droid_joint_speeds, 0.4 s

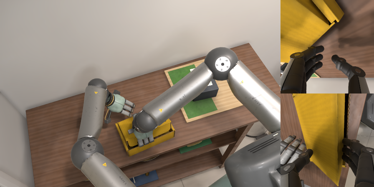R joints 115 -8 -116 96 -64 6 23, 509 83 118, 29 -4 -96, -94 16 -30, 71, tips 0 -45 145, 23 44 147, 0 44 146, -23 44 146. L joints 94 17 -111 57 -60 35 -10, 655 69 68, -9 -42 -90, 83 48 -30, 20, tips 0 20 145, 23 -17 146, 0 -18 147, -23 -18 147. Torso joints 713. Base. Camera 70 283 1226, 46 -23 -86, -54 -84 -6

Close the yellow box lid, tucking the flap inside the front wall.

[-0.07, 0.02, -0.01, -0.09, 0.04, 0.10, -0.10, 0.46, 0.000, 0.000, 0.000, 0.000, 0.000, 0.000, 0.000, 0.000, 0.000, 0.000, -0.005, 0.003, 0.00, 0.00, 0.00, 0.01, 0.00, 0.00, 0.00, 0.84, 0.000, 0.000, 0.000, 0.000, -0.004, 0.001, 0.000, 0.000, 0.000, 0.000, 0.000, 0.000, 0.000, 0.000, 0.000, 0.000]
